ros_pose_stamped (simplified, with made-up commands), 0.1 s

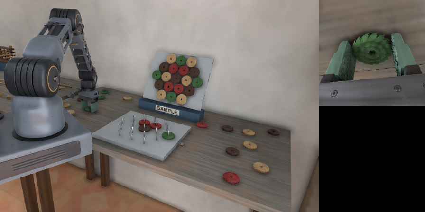R 389 387 19, 0 0 -100, -39 92 0, 55. Base. Camera -100 -742 524, 61 70 -37, 77 -64 6
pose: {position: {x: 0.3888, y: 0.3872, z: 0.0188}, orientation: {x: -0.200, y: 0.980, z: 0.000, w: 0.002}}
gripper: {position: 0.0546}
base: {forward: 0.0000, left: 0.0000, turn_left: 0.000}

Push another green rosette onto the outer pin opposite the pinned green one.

pose: {position: {x: 0.3905, y: 0.3810, z: 0.0464}, orientation: {x: -0.200, y: 0.980, z: 0.000, w: 0.002}}
gripper: {position: 0.0446}
